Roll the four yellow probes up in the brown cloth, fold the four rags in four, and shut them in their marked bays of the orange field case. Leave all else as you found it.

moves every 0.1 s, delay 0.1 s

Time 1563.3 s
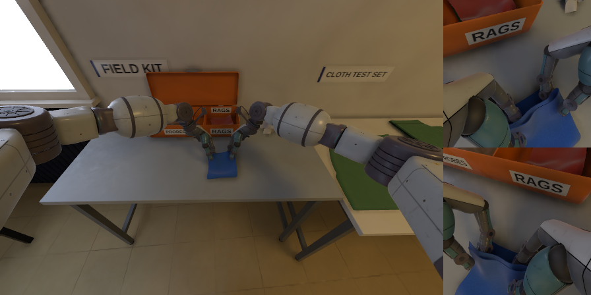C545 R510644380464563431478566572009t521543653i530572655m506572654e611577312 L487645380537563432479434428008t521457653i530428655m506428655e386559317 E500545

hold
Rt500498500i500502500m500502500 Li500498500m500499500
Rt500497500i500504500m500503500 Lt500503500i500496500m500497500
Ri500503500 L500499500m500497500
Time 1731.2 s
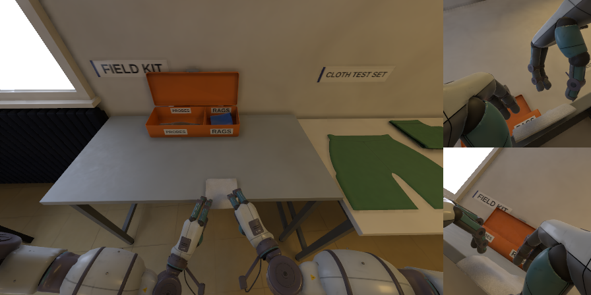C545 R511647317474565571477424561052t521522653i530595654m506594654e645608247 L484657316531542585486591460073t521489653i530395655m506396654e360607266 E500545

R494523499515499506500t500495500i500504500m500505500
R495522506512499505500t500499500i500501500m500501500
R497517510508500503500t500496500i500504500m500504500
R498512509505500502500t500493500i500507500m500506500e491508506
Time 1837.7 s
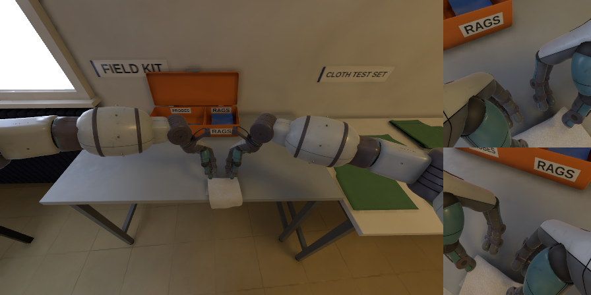C545 R509641353471579446482551584029t521533653i530583654m506583654e629575299 L488642355530581450484453413029t521467653i530417655m506417654e368555305 E500545

R502494513 L498494512e503494503
R502494512 L498493512
R502494511 L498494511
R501493511 L498493512
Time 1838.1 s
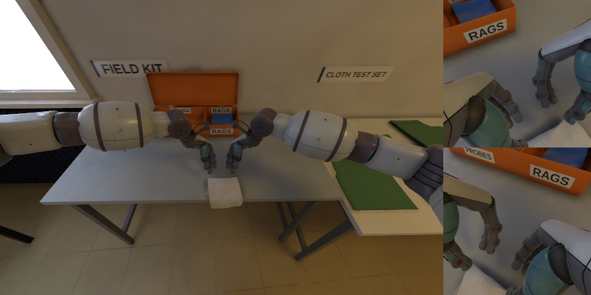C545 R510638358471579446482551584029t521533653i530583654m506583654e628574301 L487639360530581450484453413030t521467653i530417655m506417654e369553306 E500545

R501494510 L498493511
R502495509 L499495509
R502496506 L499497506
R501497505 L499497504
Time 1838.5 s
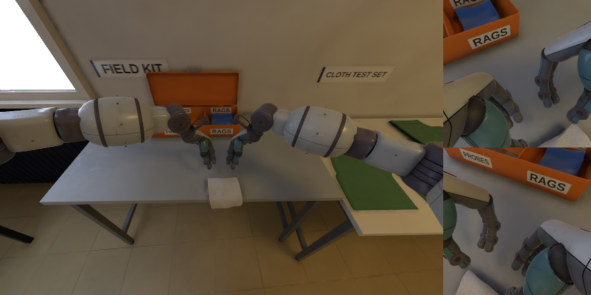C545 R510636362471579446482551584029t521533653i530583654m506583654e627573303 L486637364530581450484453413030t521467653i530417655m506417654e370552307 E500545

hold
hold
hold
R501498499502500500500t500499500i500501500m500501500 L500498499502501500500
R503495498505500501500t500498500i500502500m500502500 L500496498505501499500t500502500i500499500m500499500
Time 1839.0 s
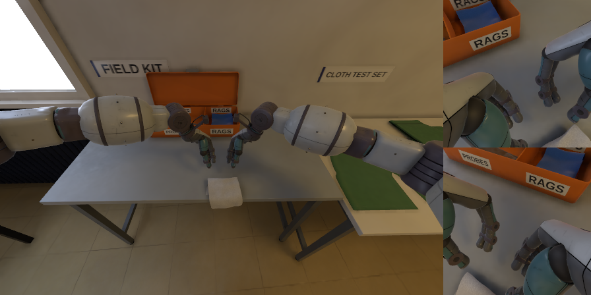C545 R510635363471579446482551584029t521533653i530583654m506583654e626573303 L486636365530581450484453413030t521467653i530417655m506417654e370552307 E500545

R505491497509500501500 L500492496508500498500
R506489495512500502500t500498500i500502500m500502500 L499489493511500498500i500499500m500499500
R507486494515499503500 L499485491514500498500t501502500i500498500m500498500e482493485
R508485492517499503500t501498500i500502500m500502500e524493479 L499484490517501497500e481494483
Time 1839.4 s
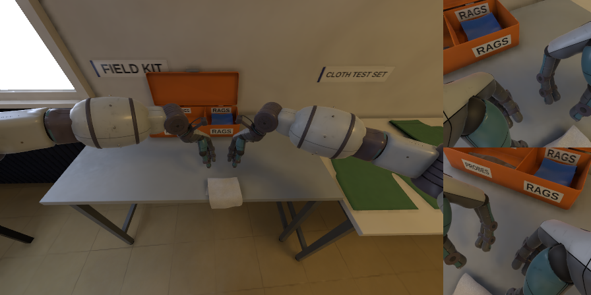C545 R512633362470584455482541589033t521531653i530585654m506585654e631572299 L486634364531586459482463409032t521469653i530416655m506416655e367551304 E500545

R509484492518499503500 L499483490518501497500t500502500i500497500m500498500
R509484492518499503500t500498500i500502500m500502500 L499483490518501497500t500501500i500499500
R509485492518499503500t500498500 L500486488518501497500t500502500i500498500m500498500
R508488489518499503500t500498500i500502500m500502500 L501490485518501498500i500499500
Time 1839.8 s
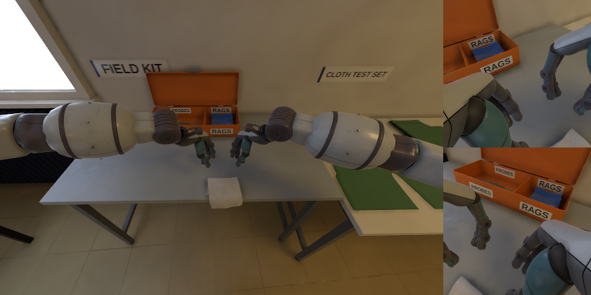C545 R515626361467591477479517596037t521530653i530587654m506587654e641570290 L486627361534592480480487403037t521470653i530413655m506414655e359550297 E500545

R506494483518498501500 L502496480517502501500t500502500i500498500m500498500
R502499477518497498500t500498500 L503500476517503503500e491515487
R500504473517497496500 L503505473517503504500t500502500m500499500e494517488
R499506471517497496500i500501500m500501500 L503507472517503505500i500499500m500499500e494522488
